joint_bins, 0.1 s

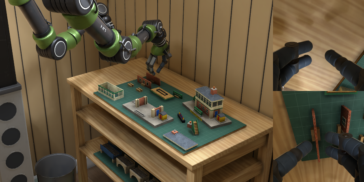R joints -29 41 52 -11 -58 -145, 673 118 79, -9 17 -98, -100 -1 9, 18, tips 0 -18 145, 12 17 147, -12 17 147. L joints 21 20 88 42 -105 101, 574 338 95, 0 0 -100, 34 -94 0, 18, tips 0 18 145, 12 -17 147, -12 -17 147. Torso joints 705. Base. Camera -471 -1318 862, 53 73 -44, 81 -59 -1

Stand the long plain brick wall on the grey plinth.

128 128 128 128 128 128 37 128 128 128 128 128 128 128 128 128 128 128 128 128 128 128 35 128 128 128 128 128 128 128 128 128 128 128 128 128
